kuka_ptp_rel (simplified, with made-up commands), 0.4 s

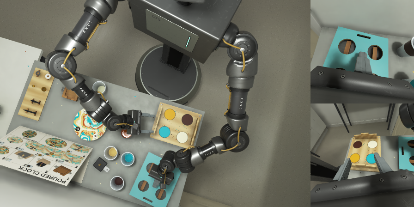R joints 91 8 -126 85 -5 33 -111, 466 96 176, -37 73 -57, 90 45 0, 64. L joints 55 32 -72 76 -28 -47 -83, 723 260 69, 71 4 -71, 6 -100 1, 0. Torso joints 855. Base. Camera 514 130 1344, -12 -5 -99, -48 88 1

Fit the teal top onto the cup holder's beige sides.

L: PTP_REL {A1 0.20, A2 -0.51, A3 10.10, A4 4.75, A5 -30.96, A6 -1.24, A7 17.40}
L: GRIP(51.6)
